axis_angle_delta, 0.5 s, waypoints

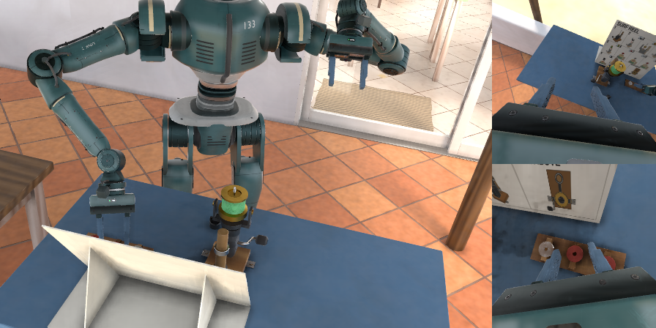R 500 -333 35, 56 0 -83, 0 -100 1, 52. L 399 267 435, 69 -18 -70, -25 -97 -1, 68. Base. Camera 1524 -260 970, -81 20 -56, 19 98 9

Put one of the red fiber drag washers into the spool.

right position: -0.1 0.1 -1.6; rotation: 0.58 -0.82 0.03 0.1
left position: 0.0 0.0 0.0
base: 0.0 0.0 0.0
